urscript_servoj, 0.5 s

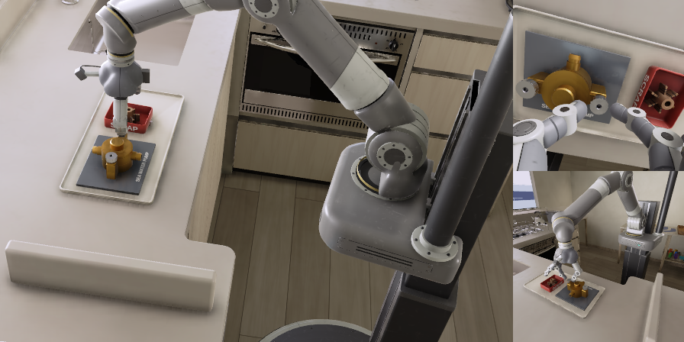R joints -2 43 -12 82 -8 65 39, 695 -62 100, 0 0 -100, 37 -93 0, 30, tips 0 -27 175, 30 121 160, 0 25 178, -30 121 160. Torso joints 846. Camera 110 1155 1150, 15 -74 -66, -95 -29 11
servoj([-0.0413, 0.7567, -0.2083, 1.4300, -0.1386, 1.1374, 0.6743])
rq_move(206)
set_thumb([0.000, -0.027, 0.175])
set_index([0.030, 0.121, 0.160])
set_middle([0.000, 0.025, 0.178])
set_ring([-0.030, 0.121, 0.160])
set_torso([0.846])

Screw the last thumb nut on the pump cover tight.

servoj([0.1361, 0.7526, 0.0565, 1.4369, -0.3478, 1.1099, -0.2998])
rq_move(205)
set_index([0.030, 0.124, 0.157])
set_ring([-0.030, 0.124, 0.157])
